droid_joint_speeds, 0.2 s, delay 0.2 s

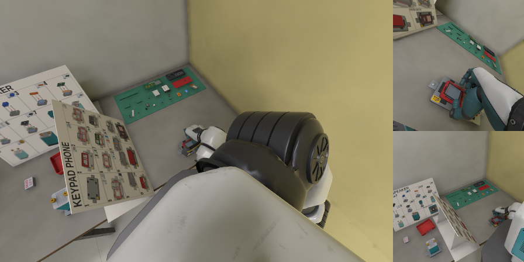R joints -39 13 131 -5 -56 33, 254 -280 26, 5 8 -100, 95 -31 3, 24, tips 17 19 106, 16 74 108, 6 44 73, -10 41 66, -21 40 59. Torso joints 448. Base. Head -50 60. Camera 31 -55 684, 32 -38 -87, -76 -64 0

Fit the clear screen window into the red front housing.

[-0.12, -0.08, 0.29, -0.03, -0.25, -0.09, 0.48, 0.001, -0.050, 0.057, 0.001, 0.042, 0.046, 0.000, 0.000, 0.000, 0.000, 0.000, 0.000, 0.000, 0.000, 0.000, 0.000, 0.000, 0.000, 0.00, 0.00, 0.00]
